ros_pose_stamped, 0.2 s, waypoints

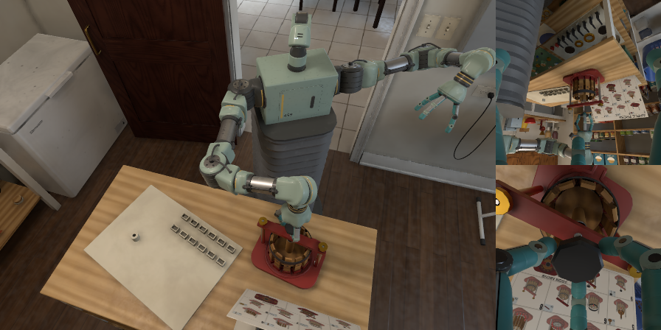R 545 -135 270, 0 0 -100, 62 78 0, 52, tips 0 -34 147, 29 16 147, -29 17 147. L 257 468 362, 22 -54 -82, 65 71 -29, 142, tips 0 82 147, 71 -41 147, -71 -41 147. Base. Camera 978 -332 1279, -58 8 -81, 19 98 -4
right_pose: {position: {x: 0.5445, y: -0.1351, z: 0.2696}, orientation: {x: 0.330, y: 0.944, z: -0.001, w: 0.000}}
right_gripper: {position: 0.0516}
right_thumb: {thumb_x: 0.0000, thumb_y: -0.0344, thumb_z: 0.1468}
right_index: {index_x: 0.0288, index_y: 0.0159, index_z: 0.1466}
right_middle: {middle_x: -0.0293, middle_y: 0.0175, middle_z: 0.1465}
left_pose: {position: {x: 0.2568, y: 0.4675, z: 0.3625}, orientation: {x: 0.308, y: 0.902, z: -0.229, w: 0.200}}
left_gripper: {position: 0.1421}
left_thumb: {thumb_x: 0.0000, thumb_y: 0.0820, thumb_z: 0.1466}
left_index: {index_x: 0.0711, index_y: -0.0410, index_z: 0.1465}
left_middle: {middle_x: -0.0711, middle_y: -0.0410, middle_z: 0.1465}
base: {forward: 0.0000, left: 0.0000, turn_left: 0.000}

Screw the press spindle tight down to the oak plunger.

right_pose: {position: {x: 0.5448, y: -0.1354, z: 0.2694}, orientation: {x: 0.468, y: 0.884, z: 0.000, w: -0.002}}
right_gripper: {position: 0.0564}
right_thumb: {thumb_x: 0.0000, thumb_y: -0.0374, thumb_z: 0.1468}
right_index: {index_x: 0.0318, index_y: 0.0179, index_z: 0.1466}
right_middle: {middle_x: -0.0323, middle_y: 0.0185, middle_z: 0.1465}
left_pose: {position: {x: 0.2569, y: 0.4673, z: 0.3624}, orientation: {x: 0.308, y: 0.902, z: -0.229, w: 0.199}}
base: {forward: -0.0001, left: -0.0001, turn_left: 0.000}
